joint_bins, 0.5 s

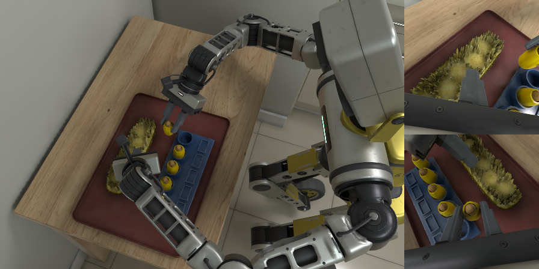R joints 62 41 -52 113 -111 75 10, 492 -82 849, 41 49 -77, 77 -64 0, 30. L joints 74 24 -68 72 -83 61 -37, 578 -3 823, 18 -70 -69, -97 -24 -1, 0. Torso joints 241. Base. Camera 398 430 1725, 0 -48 -88, -100 -3 2

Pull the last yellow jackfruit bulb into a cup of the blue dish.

120 135 125 163 112 135 165 47 128 128 128 128 128 128 128 0 128 128 128 128
